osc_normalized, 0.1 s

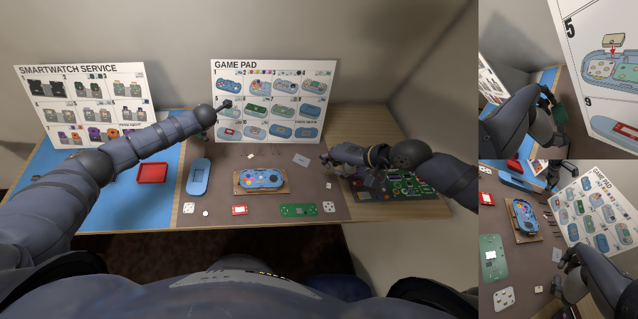R 448 -270 89, 0 0 -100, 69 72 0, 5, tips 17 33 106, 18 61 108, 6 43 74, -10 40 66, -21 39 59. L 613 197 29, 1 0 -100, -71 -71 0, 24, tips 16 -20 107, 17 -74 108, 7 -44 65, -10 -41 57, -21 -40 53. Base. Head 4 58. Camera 119 5 652, 53 4 -85, 7 -100 0

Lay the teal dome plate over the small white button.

[0.000, 0.000, 0.000, 0.000, 0.000, 0.000, 0.90, 0.000, 0.000, 0.000, 0.000, 0.000, 0.000, 0.000, 0.000, 0.000, 0.000, 0.000, 0.000, 0.000, 0.000, 0.000, -0.047, -0.066, 0.045, -0.001, 0.005, -0.149, 0.81, 0.000, 0.000, 0.000, 0.000, 0.000, 0.000, 0.000, -0.003, -0.010, 0.000, 0.000, 0.000, 0.000, 0.000, 0.000, 0.000, 0.000, 0.000, 0.000, 0.000]
